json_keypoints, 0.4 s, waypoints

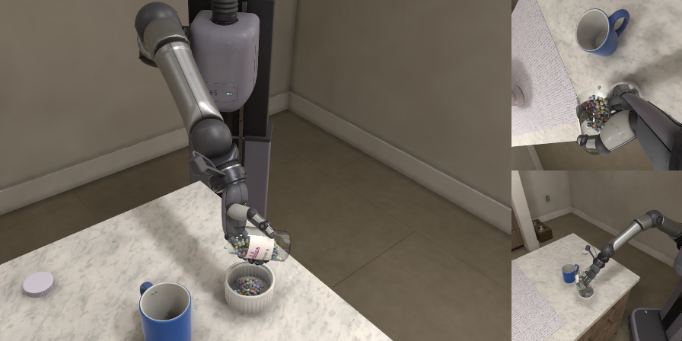R 671 155 151, 60 79 -13, 13 -26 -96, 40, tips 14 13 104, 18 64 105, 3 66 106, -11 66 102. Camera 1256 171 704, -82 -5 -57, -9 99 4
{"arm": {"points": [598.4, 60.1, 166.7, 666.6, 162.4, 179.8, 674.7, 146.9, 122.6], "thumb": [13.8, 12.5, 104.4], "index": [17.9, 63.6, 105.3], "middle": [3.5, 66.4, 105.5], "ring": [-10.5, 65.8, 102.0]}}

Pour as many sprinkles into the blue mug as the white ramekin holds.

{"arm": {"points": [648.6, 21.0, 157.3, 741.3, 98.5, 174.5, 747.9, 87.0, 131.5], "thumb": [15.0, 42.4, 96.4], "index": [17.2, 45.9, 101.3], "middle": [3.4, 56.1, 102.8], "ring": [-10.0, 61.5, 101.2]}}
